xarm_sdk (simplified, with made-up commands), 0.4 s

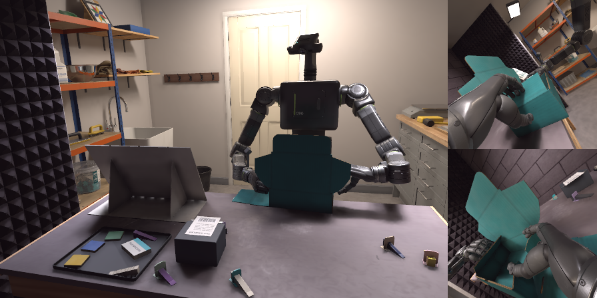R 501 -84 974, 6 99 -14, 99 -4 13, 80, tips 24 9 123, 21 106 124, 8 102 126, -10 41 66, -21 39 59. L 506 122 981, 3 -70 -72, -2 72 -70, 53, tips 15 -13 124, 21 -81 125, 4 -80 125, -12 -80 121, -27 -83 110. Base. Camera 1679 75 1414, -92 -30 -24, -30 95 -4
right.set_servo_cartesian([501.4, -84.0, 973.5, 136.0, -79.1, 131.1])
right.set_gripper_position(705)
right.move_thumb(23.6, 9.1, 123.4)
right.move_index(21.5, 105.7, 124.0)
right.move_middle(7.8, 101.6, 126.2)
right.move_ring(-9.6, 40.7, 65.7)
right.move_little(-21.1, 39.4, 59.3)
left.set_servo_cartesian([506.3, 122.5, 980.7, -135.8, 0.1, -178.0])
left.set_gripper_position(466)
left.move_thumb(15.2, -12.9, 124.4)
left.move_index(21.1, -80.9, 125.5)
left.move_middle(4.0, -80.1, 124.6)
left.move_ring(-12.4, -80.4, 121.4)
left.move_little(-27.2, -82.6, 109.6)
base.move(0.0, 0.0, 0.0)

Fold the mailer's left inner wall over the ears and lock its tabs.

right.set_servo_cartesian([498.6, -81.8, 959.3, 146.1, -80.4, 121.5])
right.set_gripper_position(697)
right.move_thumb(15.8, 6.3, 123.2)
right.move_index(21.4, 105.8, 124.0)
right.move_middle(-1.9, 95.0, 127.1)
right.move_little(-20.9, 39.4, 59.4)
left.set_servo_cartesian([506.3, 108.7, 973.5, -141.8, 0.0, -178.0])
left.set_gripper_position(450)
left.move_thumb(14.5, -13.7, 124.3)
left.move_index(21.2, -77.7, 125.4)
left.move_middle(4.0, -80.8, 124.8)
left.move_ring(-12.5, -80.6, 121.4)
left.move_little(-27.1, -82.5, 109.6)
base.move(0.1, 0.1, 0.0)
